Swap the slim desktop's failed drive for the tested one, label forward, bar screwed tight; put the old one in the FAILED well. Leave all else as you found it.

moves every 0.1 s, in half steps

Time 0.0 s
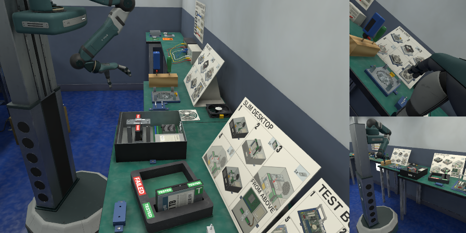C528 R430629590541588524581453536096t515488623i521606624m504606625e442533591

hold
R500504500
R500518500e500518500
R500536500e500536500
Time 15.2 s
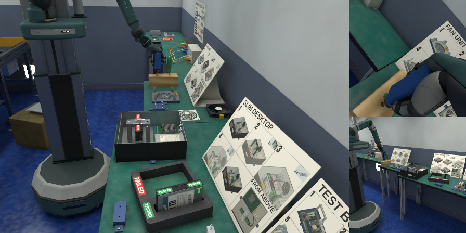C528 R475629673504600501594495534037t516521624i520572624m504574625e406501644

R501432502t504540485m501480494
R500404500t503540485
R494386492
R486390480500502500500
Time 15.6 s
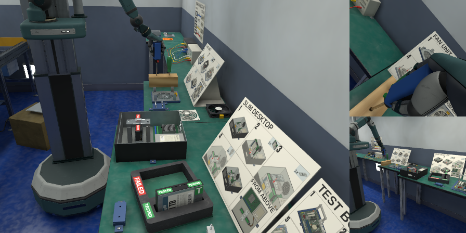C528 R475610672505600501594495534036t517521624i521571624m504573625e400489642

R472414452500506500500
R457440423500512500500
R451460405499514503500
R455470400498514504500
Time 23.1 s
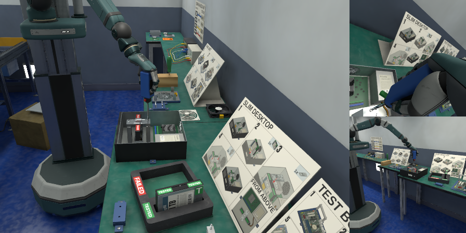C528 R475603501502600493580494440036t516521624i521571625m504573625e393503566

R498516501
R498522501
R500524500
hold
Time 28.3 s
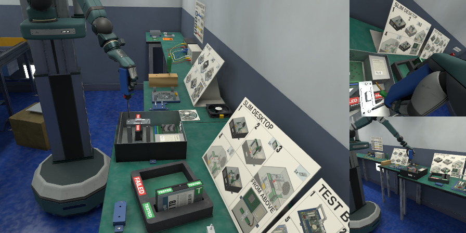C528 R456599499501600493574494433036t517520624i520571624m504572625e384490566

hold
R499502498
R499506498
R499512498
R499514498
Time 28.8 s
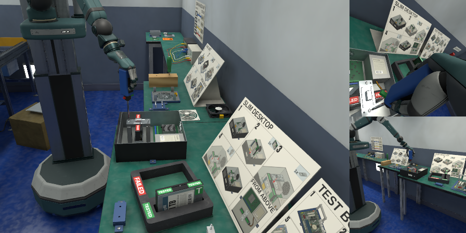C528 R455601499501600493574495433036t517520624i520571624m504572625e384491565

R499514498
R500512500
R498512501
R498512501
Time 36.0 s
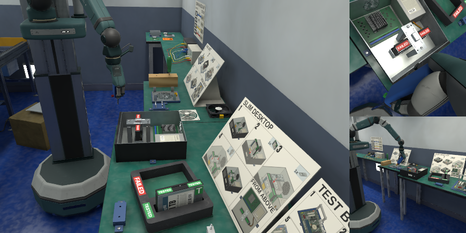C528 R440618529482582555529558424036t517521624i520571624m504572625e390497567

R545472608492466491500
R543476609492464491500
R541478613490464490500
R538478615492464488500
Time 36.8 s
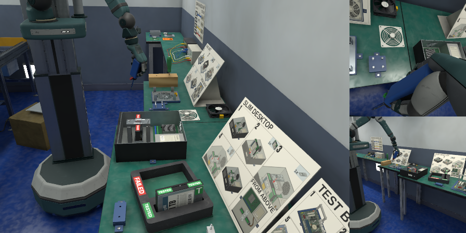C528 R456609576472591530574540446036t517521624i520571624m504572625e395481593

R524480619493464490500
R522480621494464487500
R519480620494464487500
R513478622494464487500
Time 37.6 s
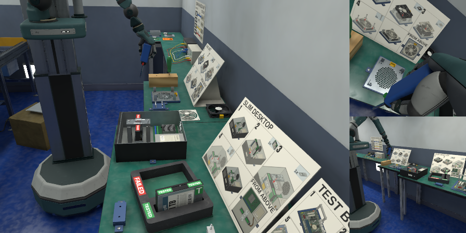C528 R463602623480598509597521489036t517521624i520571624m504572625e392474617

R505486623497464485500
R507492624496464483500
R513500622498464482500
R521512619496466481500
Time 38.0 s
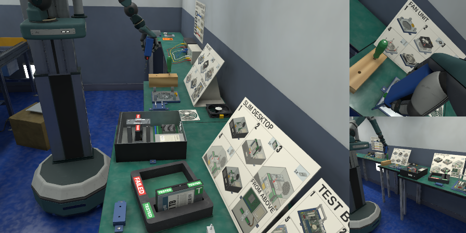C528 R465600646489599501599510514036t517521624i520571624m504572625e392474628

R529524613496468481500
R534532603498472482500
R536534592498476482500
R529528570500482486500
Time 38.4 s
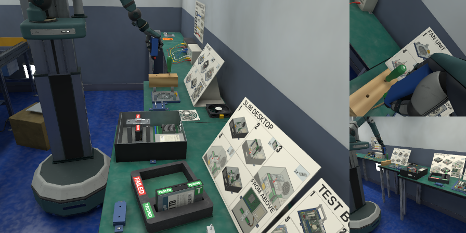C528 R472606667502600498594499534036t517521624i520571624m504572625e397482638

R517518546500488490500
R509506523
R503500508
hold
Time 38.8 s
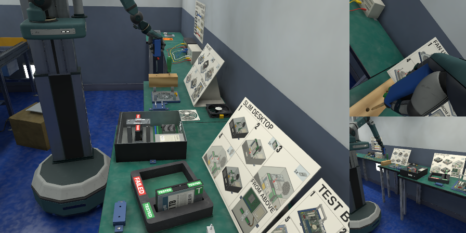C528 R475609673506600498592495539036t517521624i520571624m504572625e398486642

hold
R497508502502500499500
R496518505
R498524504
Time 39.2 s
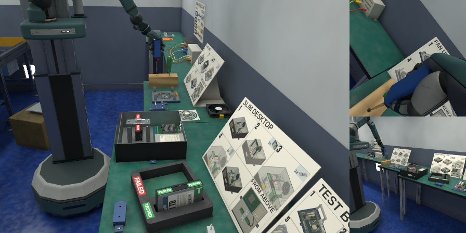C528 R475611674507600499592494539036t517521624i520571624m504572625e399487642

R499526503
R500536500
R499546498
R499554498
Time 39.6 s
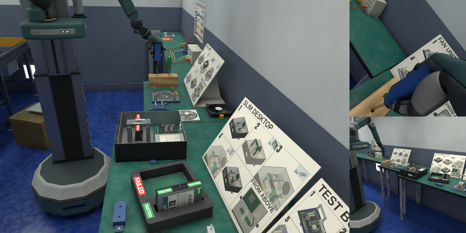C528 R475616674507600499592494539036t517520624i520570624m504572625e402492643

R496572498
R496584498
R503578498
R502520499
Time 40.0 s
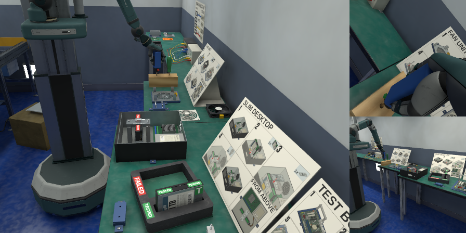C528 R476629674505600498592496539036t517520624i520570624m505572625e405501645

hold
hold
hold
Rt502540485i500478493
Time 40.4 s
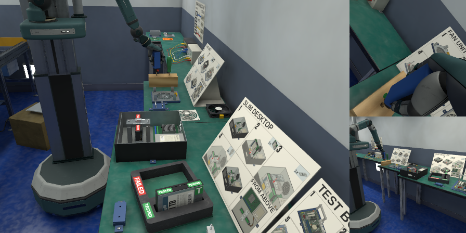C528 R475629674507600499592494539036t517520624i520570624m505572625e406501645

hold
Rt500522495i500489497m500491498
Rt500499500i499500500m500499500
Rt500498500i500502500m500502500
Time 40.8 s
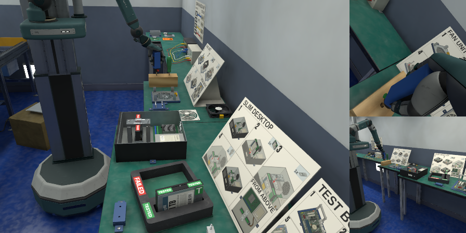C528 R475629674507600499592494539038t517519624i520571624m504572625e406501645

Rt500496500i500504500m500504500
R497484499t500491499i500511500m500510499
R497462499t499491500i500513501m500510500
R500436500t499495500i501507501m500506500
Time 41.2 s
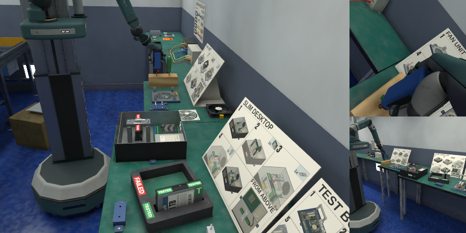C528 R475625674507600499592494539055t517511624i520581625m504581625e405498644

R500410500t499500500
R497396495501500497500t499502500
R494394487501502494500
R488416472506506488500
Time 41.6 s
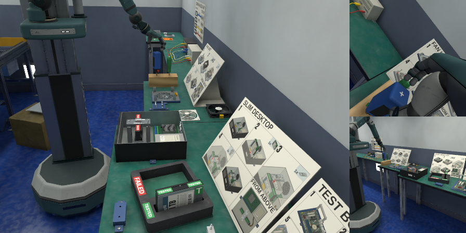C528 R474606673509600499592492539057t515511624i521583625m504583625e397484641

R479450451510510479500
R471482437512512472500
R469500434513512469500
R470514436513512467500
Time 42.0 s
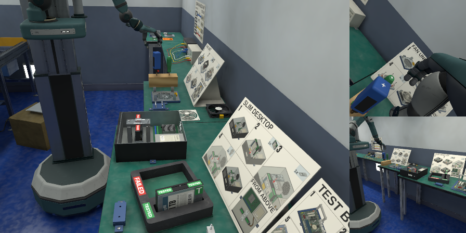C528 R470599662527596506591473530056t515511624i521583625m504583625e393477636

R471528437513512467500
R474538440512512468500
R474542445510512469500
R478538454509510474500
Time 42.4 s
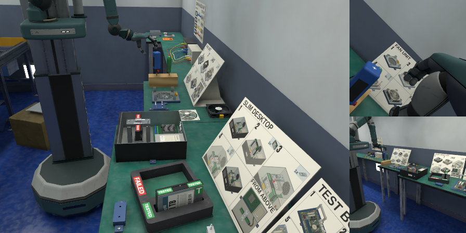C528 R465604651548587510585451520056t515511624i521582625m504583625e401486633

R485528467506506481500
R492518481502504489500
R496508491
hold
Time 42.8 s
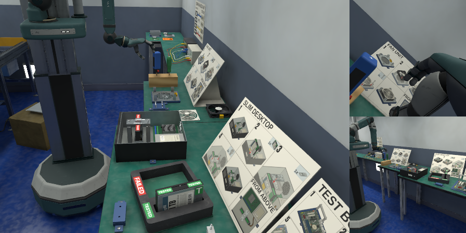C528 R464608647556582511580443516056t515511624i521582625m504583625e406493632

hold
hold
B503500498
B514500494
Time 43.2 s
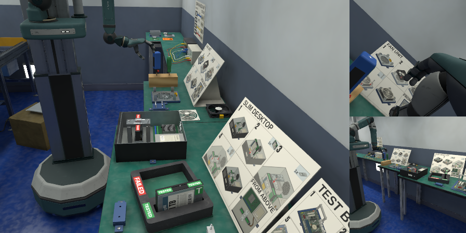C528 R464608646556582510580443515056t515511624i521582625m504583625e406493631

B528500487
B543499481
B554499476
B561499474
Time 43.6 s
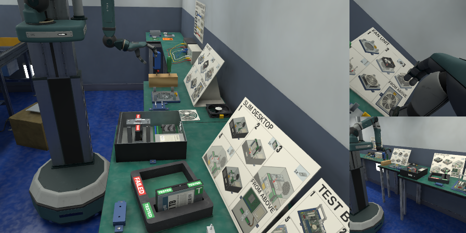C528 R469608620557582507581443511056t515511624i521582625m504583625e409493612

B563499472
R499500498 B561498471
R499500498 B555499474
B545499481
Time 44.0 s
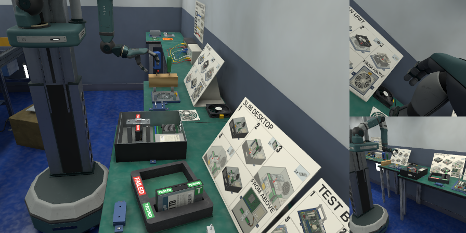C528 R473608588557582503582443505056t515511624i521582625m504583625e413493582

R498498507 B531500487
B515500493
B510500495
R500500503 B519500490
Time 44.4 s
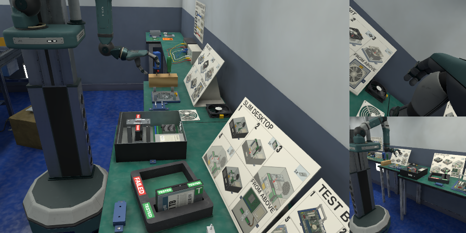C528 R473608577557582501582443503056t515511624i521582625m504583625e414493571

B535499483
B548499477
B557499474
B560499474
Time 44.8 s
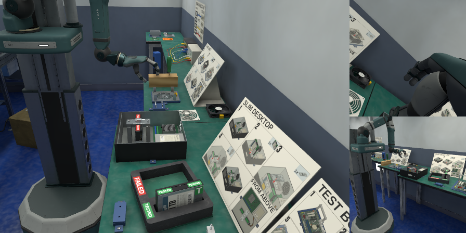C528 R474608546557582498582443497056t515511624i521582625m504583625e415493549

B557499473
R499500499 B549499477
B536499482
B520500491
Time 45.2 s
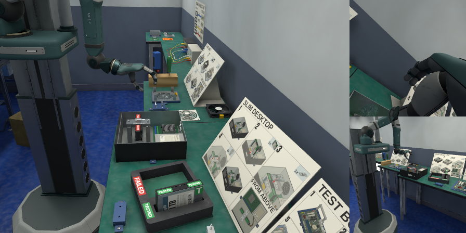C528 R473608519557582495582443492056t515511624i521582625m504583625e414493524

R499498507
hold
hold
hold
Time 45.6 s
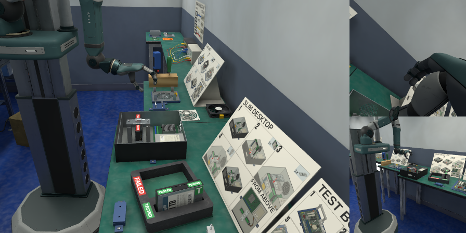C528 R473608520557582494582443492056t515511624i521582625m504583625e414493522

hold
hold
hold
Rt500499500i500501500m500499500
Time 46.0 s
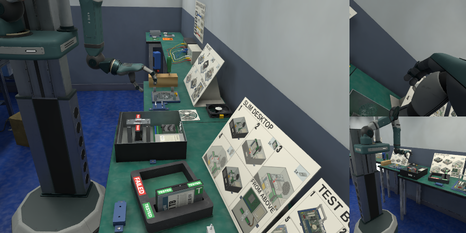C528 R473608520557582494582443492056t515511624i521582625m504582625e414493522

Rt500494501i499508501m500487495
Rt500486501i496516500m501468477
Rt500480500i495519499m501464458
Rt500483498i495515497m501475457
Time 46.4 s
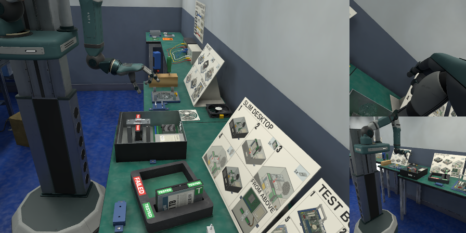C528 R473608520557582494582443492062t515498625i518597626m505552604e414493522

Ri498508498m501491471
Rt500495499i499503499m501498491
Rm500500496
Rm500500498
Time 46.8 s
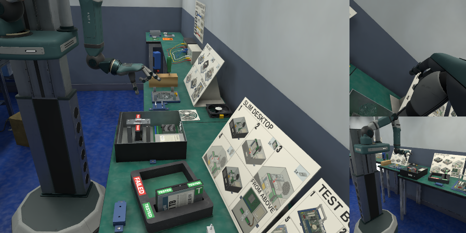C528 R473608520557582494582443492072t515487623i516606624m506543576e414493522

R500502497497500503500t500515501i499490501
R496510492494500511500t500517502i499489502
R493520484489498520500t500515501i499487501
R491530477486498527500t500511500i500488500
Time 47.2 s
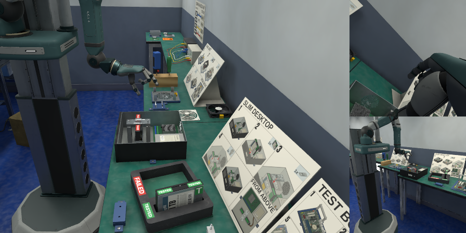C528 R472611517549587490587450496049t515504625i515593626m506543574e413492521

R489534473483496533500t500511500i500489500
R488534470484494536500t500512500i500489500
R485534467485494537500t500511500i500488500
R485532465485494537500t500504500i500492500
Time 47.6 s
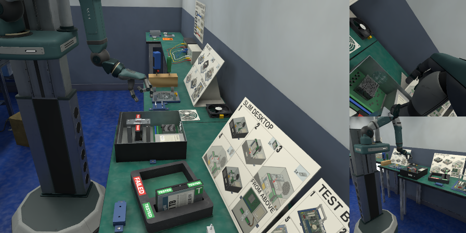C528 R469618512530594483595470503031t515515625i515580626m506543574e411490518

R485530465487492535500t501507499i501492499m500500499
R485526465488492534500t500499500i500497500m500501500
R487522466492492529500t500503500i500497500m500500501
R490514474494494523500t500510498i501489498m500500499
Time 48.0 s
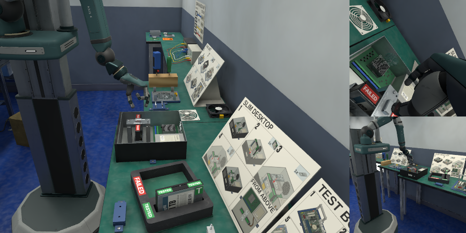C528 R465625504507597476599495511024t515519625i515573625m506544574e410489515

R493510484497496516500t500502500i500499500m500500501
hold
Rm500500501
hold
hold
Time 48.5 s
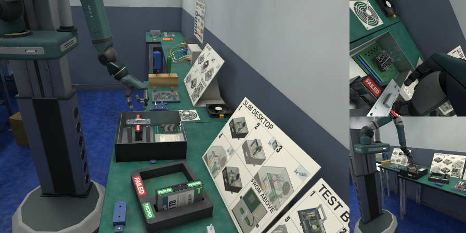C528 R464625503503597475599500512022t515521624i515573625m506544575e410489514

R498520493
R496540489498502499500
R497546487
R500540490
